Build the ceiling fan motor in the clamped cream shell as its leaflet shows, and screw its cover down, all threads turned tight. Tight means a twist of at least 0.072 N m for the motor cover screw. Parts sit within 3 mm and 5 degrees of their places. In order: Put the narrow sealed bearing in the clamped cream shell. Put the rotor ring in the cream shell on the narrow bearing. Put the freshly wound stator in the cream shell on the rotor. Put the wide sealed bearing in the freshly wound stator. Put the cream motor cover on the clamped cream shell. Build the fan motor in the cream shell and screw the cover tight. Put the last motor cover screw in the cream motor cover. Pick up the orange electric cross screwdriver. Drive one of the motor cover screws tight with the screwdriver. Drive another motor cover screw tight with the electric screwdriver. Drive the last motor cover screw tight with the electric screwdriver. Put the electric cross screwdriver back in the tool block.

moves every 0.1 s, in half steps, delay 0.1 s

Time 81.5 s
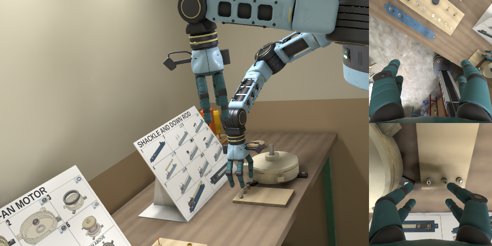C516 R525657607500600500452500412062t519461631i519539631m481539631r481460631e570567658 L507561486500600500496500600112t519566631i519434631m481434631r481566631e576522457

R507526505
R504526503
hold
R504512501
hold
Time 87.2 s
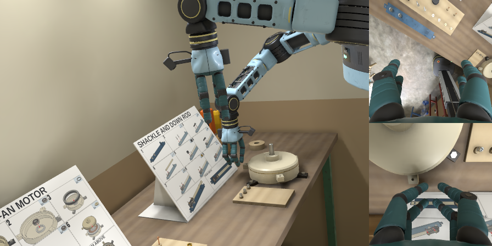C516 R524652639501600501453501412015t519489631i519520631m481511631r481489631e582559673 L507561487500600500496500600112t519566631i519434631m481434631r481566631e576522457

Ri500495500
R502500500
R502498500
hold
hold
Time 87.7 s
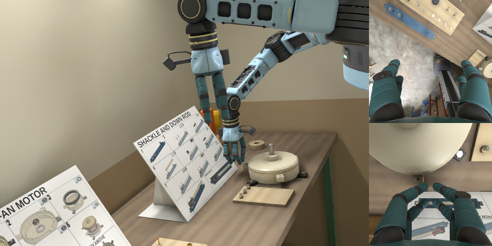C516 R525652641501600501453502412007t519489631i519512631m481511631r481489631e583559673 L507561486500600500497500600112t519566631i519434631m481434631r481566631e576522457

hold
hold
R502488484500496500500t500494500i500506500m500506500r500494500
R502478466500492500500
R502468439500488500500
R504466417500482500500
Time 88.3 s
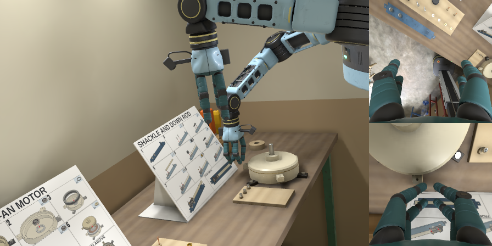C516 R525651639501600502454502411014t519485632i519515631m481515631r481485631e582559673 L507561487500600500496500600112t519566631i519434631m481434631r481566631e576522457

R505476393500478500500
R505490376500474500500
R504504374498474500500
R506514384498474500500e452520440
R505524411498480500500
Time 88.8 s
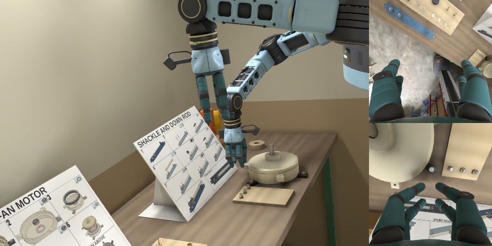C516 R525647619501600502468502405018t519483632i519517631m481517631r481483631e575561666 L507561487500600500496500600112t519566631i519434631m481434631r481566631e576522457

R504534439498486502500
R504546465
R504556483
R503554494498498500500
R502544500
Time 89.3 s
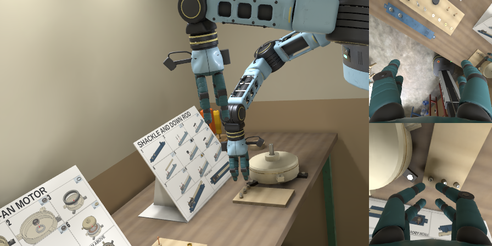C516 R525654606500600501477501403018t519483632i519517631m481517631r481483631e570566658 L507561486500600500496500600112t519566631i519434631m481434631r481566631e576522457

R502532500
R502524502498500502500
R502514500
hold
hold
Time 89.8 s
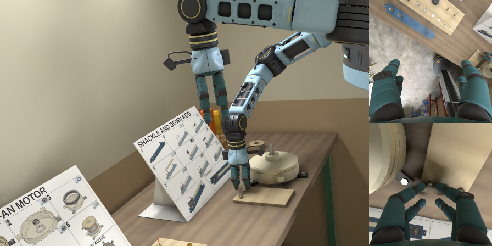C516 R525661606500600500477500403018t519483632i519517631m481517631r481483631e570569656 L507561486500600500496500600112t519566631i519434631m481434631r481566631e576522457

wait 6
R502500504
hold
R504500503
hold
hold
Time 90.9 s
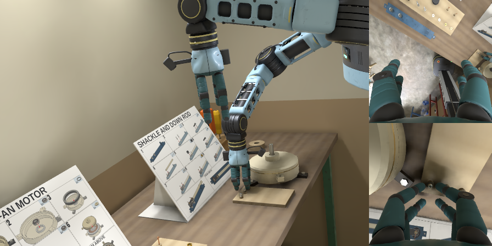C516 R525662606500600500477500403018t519483632i519517631m481517631r481483631e570569656 L507561486500600500496500600112t519566631i519434631m481434631r481566631e576522457

hold
Rt500506500i500494500m500494500r500506500
hold
Rt500503500i500497500m500497500r500503500
Rt500502499i500497499m500497499r500503499
Ri500499500m500499500r500501500
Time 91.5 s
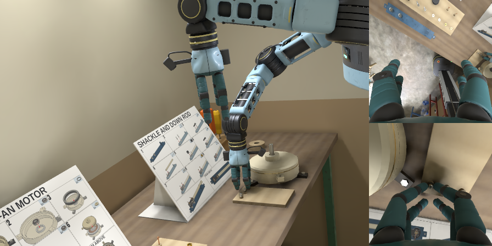C516 R525662606500600500477500403009t519488632i519513631m481513631r481487631e570569656 L507561486500600500496500600112t519566631i519434631m481434631r481566631e576522457

Rt500501500
Ri500499500m500499500
hold
hold
R502480502
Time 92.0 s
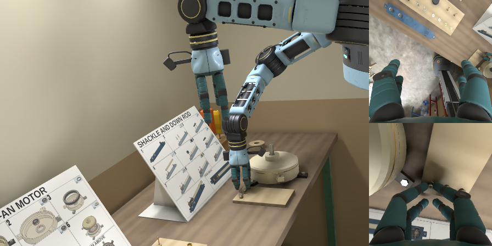C516 R525662606500600500477500403008t519488631i519512631m481512631r481488631e570569656 L507561486500600500496500600112t519566631i519434631m481434631r481566631e576522457

R500462504
R501450510500502500500
R501450522500504498500
R498460545500508498500
R493472569500514498500
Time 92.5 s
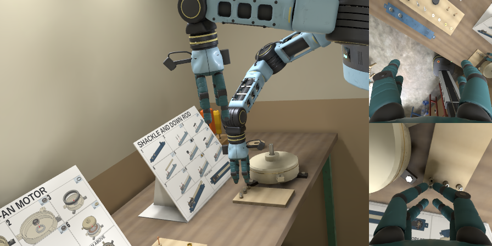C516 R525656607500600500477500403008t519488631i519512631m481511631r481488631e571566659 L507561486500600500496500600112t519566631i519434631m481434631r481566631e576522457

R484484597500518500500e528478543
R480490617500522500500e528474543
R484494627500522500500e534478544
R496496626500522500500e538478544
R516498615500522500500e546484545
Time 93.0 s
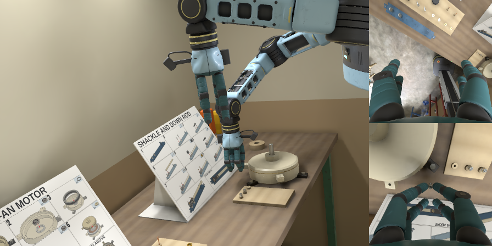C516 R522652626500600499465500406008t519488631i519512631m481511631r481488631e577562668 L507561486500600500496500600112t519566631i519434631m481434631r481566631e576522457

R535502600500520500500
R544504577500514500500
R541506553502510500500
R528506531
R516504514
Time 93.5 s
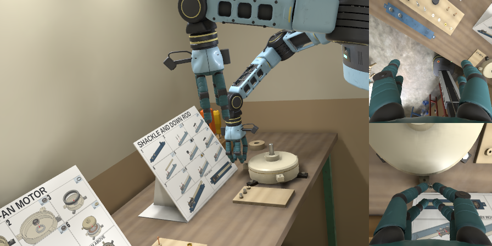C516 R528652645500600499454499411008t519488631i519512631m481511631r481488631e586558676 L507561487500600500496500600112t519566631i519434631m481434631r481566631e576522457

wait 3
L504498500
hold
hold
R502498498
hold
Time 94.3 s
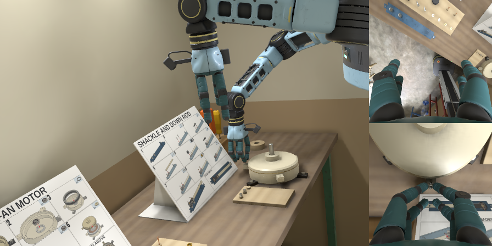C516 R530653646500600500453500412008t519488631i519512631m481511631r481488631e588558677 L507561487500600500496500600112t519566631i519434631m481434631r481566631e576522457

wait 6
R504504498
R504510498500500502500
R504514498
R502514500
hold
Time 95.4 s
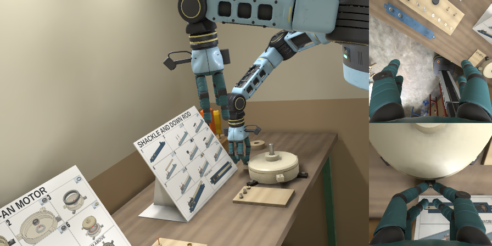C516 R530655646500600500453500412008t519488631i519512631m481511631r481488631e588559677 L507561487500600500496500600112t519566631i519434631m481434631r481566631e576522457

hold
hold
hold
Rt500495500i500505500m500506500r500495500
hold
Rm500505500
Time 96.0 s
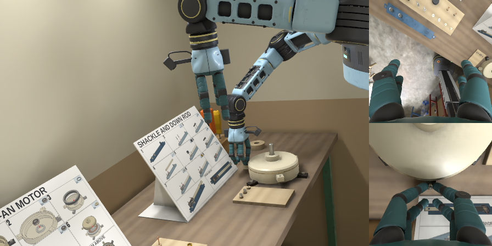C516 R530656646500600500453500412009t519487631i519512631m481512631r481488631e587559676 L507561487500600500496500600112t519566631i519434631m481434631r481566631e576522457

hold
hold
hold
R504482498
R503464492500502500500
R503452477500504500500
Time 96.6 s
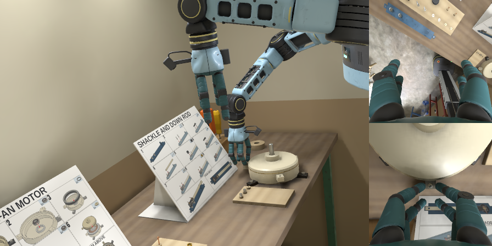C516 R530655646500600500453500412018t519483631i519517631m481517631r481483631e587559676 L507561487500600500496500600112t519566631i519434631m481434631r481566631e576522457

R503452459500506500500
R503460427500510500500
R501470395500516500500
R500482369498520500500e444516457
R502492355500522500500
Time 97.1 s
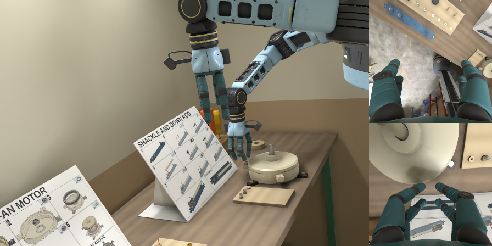C516 R530647634499600500447500415018t519483631i519517631m481517631r481483631e586558676 L507561487500600500496500600112t519566631i519434631m481434631r481566631e576522457

R503500346500522500500
R503504346500522500500
R504508358498520500500
R503510377498518500500
R504520407498512500500
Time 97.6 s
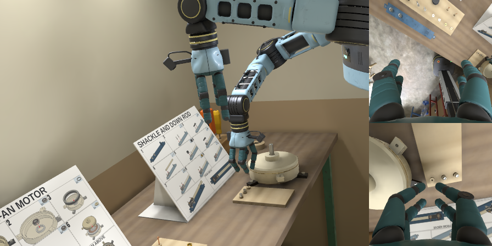C516 R529647605500600500435500424018t519483631i519517631m481517631r481483631e573563663 L507561486500600500496500600112t519566631i519434631m481434631r481566631e576522457

R502532437498508500500e473522447
R504548465
R504558483
R503554494
R502544498
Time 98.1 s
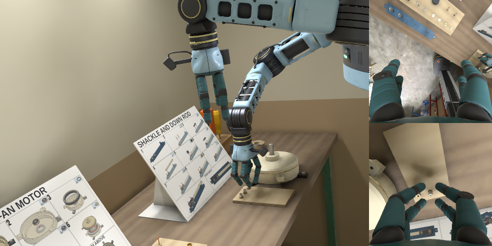C516 R529655594500600500432500427018t519483631i519517631m481517631r481483631e568569653 L507561486500600500496500600112t519566631i519434631m481434631r481566631e576522457

R502532500
R502526502
R502516502
hold
R502502500500502500500
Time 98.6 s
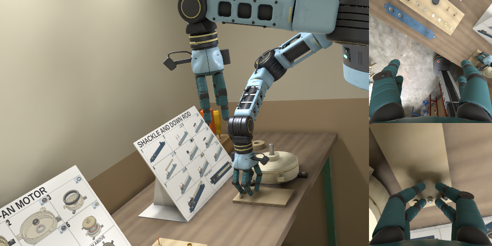C516 R529662594500600500432500427018t519483631i519517631m481517631r481483631e568572650 L507561486500600500496500600112t519566631i519434631m481434631r481566631e576522457

hold
hold
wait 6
R500500504
R500500504500498502500
hold
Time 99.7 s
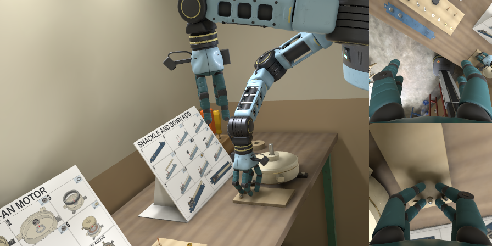C516 R529662594500600500431500427018t519483631i519517631m481517631r481483631e568572650 L507561486500600500496500600112t519566631i519434631m481434631r481566631e576522457

hold
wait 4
R502500504
hold
hold
hold
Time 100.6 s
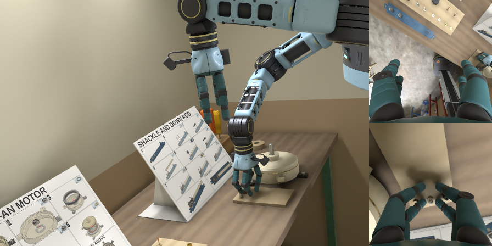C516 R529662594499600500432499427018t519483631i519517631m481517631r481483631e569572651 L507561486500600500496500600112t519566631i519434631m481434631r481566631e576522457

hold
Rt500506500i500494500m500495500r500505500
hold
Rm500495500
Rt500502499i500497499m500497499r500503499
Ri500499500m500498500r500501500
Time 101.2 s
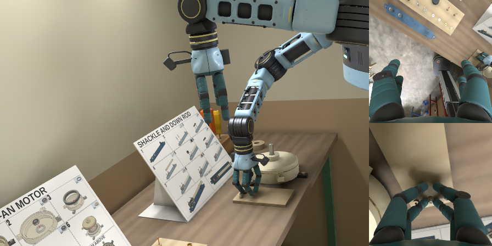C516 R529662594499600500432499427007t519489631i519512631m481512631r481488631e569572651 L507561486500600500496500600112t519566631i519434631m481434631r481566631e576522457

Rm500499500
hold
hold
hold
R502478500
R504458501500502500500
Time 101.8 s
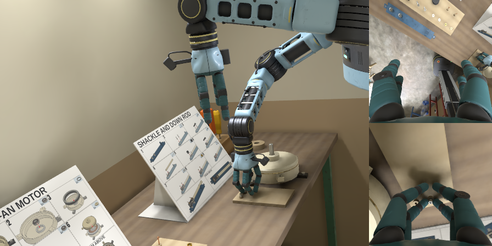C516 R529662594499600500432499427006t519489631i519511631m481512631r481488632e569572651 L507561486500600500496500600112t519566631i519434631m481434631r481566631e576522457

R513446504500506500500
R525446507500514500500
R550456514500528498500
R575466519500542498500
R596474524500554498500e537490554
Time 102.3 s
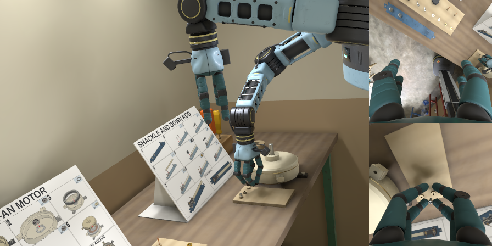C516 R532653595499600500427499431006t519489631i519511631m481512631r481488632e570569656 L507561486500600500496500600112t519566631i519434631m481434631r481566631e576522457

R606480527500562498500e541490555
R606490527500562498500
R598502526500558498500
R579514520500546498500
R558520515500534500500
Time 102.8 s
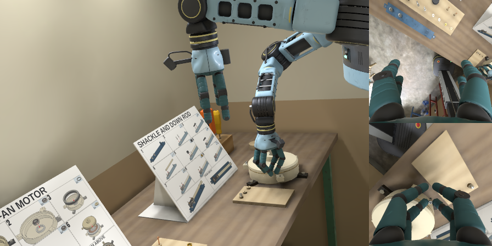C516 R551650600499600500407499464006t519489631i519511631m481512631r481488632e578568666 L507561486500600500496500600112t519566631i519434631m481434631r481566631e576522457

R535518508
hold
hold
hold
hold
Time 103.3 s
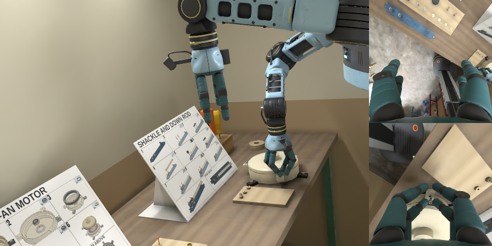C516 R559653602499600500402499479006t519489631i519511631m481512631r481488632e582569669 L507561486500600500496500600112t519566631i519434631m481434631r481566631e576522457

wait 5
R502506502500502498500
R502512502
R502516502
R502514500
R502510500
hold
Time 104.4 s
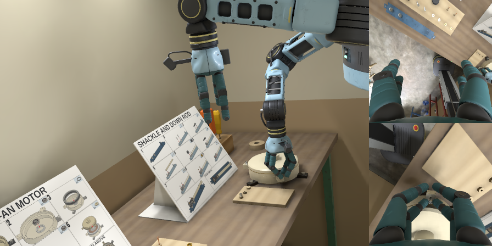C516 R559655602500600500402500479006t519489631i519511631m481512631r481488632e582570668 L507561486500600500496500600112t519566631i519434631m481434631r481566631e576522457

hold
hold
Rt500494501i500506500m500505500r500495500
hold
hold
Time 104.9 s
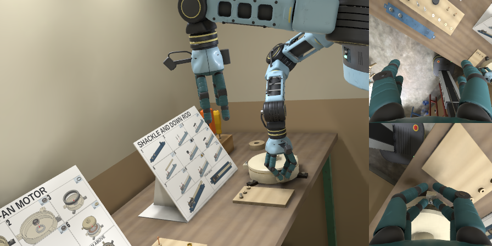C516 R559656602500600500402500479010t519487631i519513631m481514631r481486632e582570668 L507561486500600500496500600112t519566631i519434631m481434631r481566631e576522457

Rt500498500
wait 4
R500480500500498500500
R496462499500492500500
R481452492500476500500
R464458486500458500500
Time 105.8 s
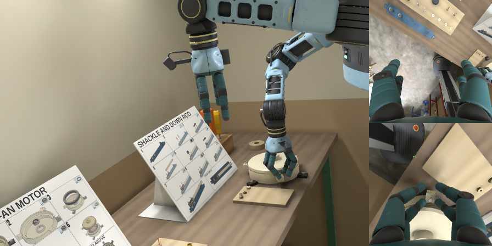C516 R558653602500600500402500478018t519483631i519517631m481517631r481483632e582569668 L507561486500600500496500600112t519566631i519434631m481434631r481566631e576522457

R443470477500432500500
R424484469500410500500
R411494465500396500500e441486447
R407500463500388502500
R405502464500388502500
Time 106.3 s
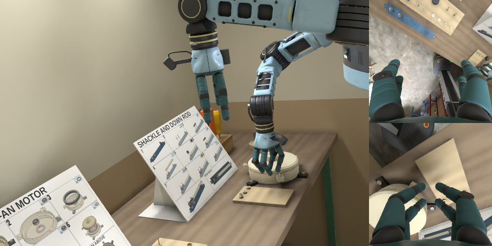C516 R547648597501600500422501437018t519483631i519517631m481517631r481483632e575567663 L507561486500600500496500600112t519566631i519434631m481434631r481566631e576522457

R409504463498390502500
R421508468498406502500
R438518475498424502500
R460538483500448502500
R479554491500470502500
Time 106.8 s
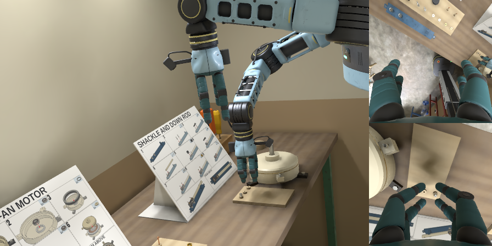C516 R529650591501600500481500402018t519483631i519517631m481517631r481483632e566566652 L507561486500600500496500600112t519566631i519434631m481434631r481566631e576522457

R492558497500486502500
R498550500
R502540502
R502528502
R504518501
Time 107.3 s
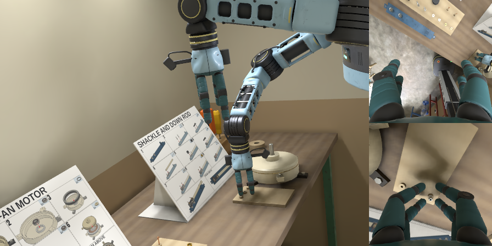C516 R526660589501600500494500400018t519483631i519517631m481517631r481483632e565570646 L507561486500600500497500600112t519566631i519434631m481434631r481566631e576522457

hold
hold
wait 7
R500498500
R500496500498498500500
hold
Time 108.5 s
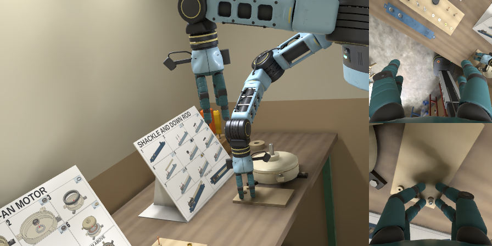C516 R526662590500600500494500400018t519483631i519517631m481517631r481483632e565571645 L507561486500600500497500600112t519566631i519434631m481434631r481566631e576522457

hold
hold
hold
Rt500502499i500497499m500498499r500503499
hold
Ri500498499
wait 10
R502478502e494484503
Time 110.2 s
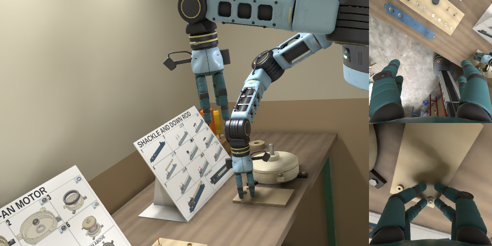C516 R526662589500600499495499400013t519485630i519515630m481515630r481486631e565571646 L507561486500600500496500600112t519566631i519434631m481434631r481566631e576522457

R504458501
R513442504
R528442511500496500500
R555448521500492500500
R583456534500488500500
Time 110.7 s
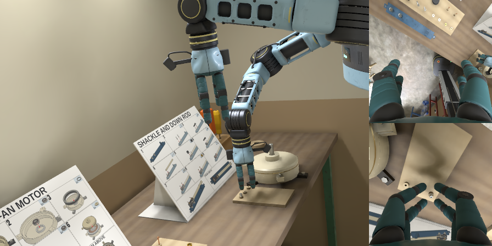C516 R528653590500600499496499400013t519485630i519515630m481515630r481486631e565567649 L507561486500600500496500600112t519566631i519434631m481434631r481566631e576522457

R607462549500484500500
R621464561502480500500
R626464573502478498500
R625464583502478498500
R618464592500478498500
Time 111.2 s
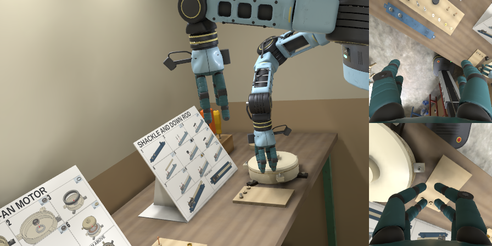C516 R549646600499600500508500400013t519485630i519515630m481515630r481486631e574562665 L507561486500600500496500600112t519566631i519434631m481434631r481566631e576522457

R611468601500476498500
R604480608500476498500
R597494617502476498500
R588506622502478498500
R576514627502478498500
